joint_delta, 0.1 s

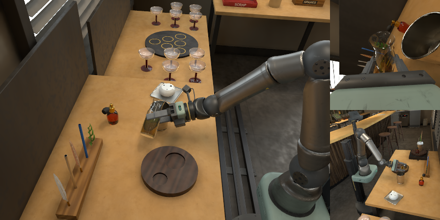R joints 46 11 20 132 130 45 -93, 570 -125 976, 96 16 -25, -14 -50 -85, 53. Torso joints 376. Base. Camera 504 571 1653, 2 -74 -67, -100 -7 4

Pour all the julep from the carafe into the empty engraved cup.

R523519512502497551559490 B500500500
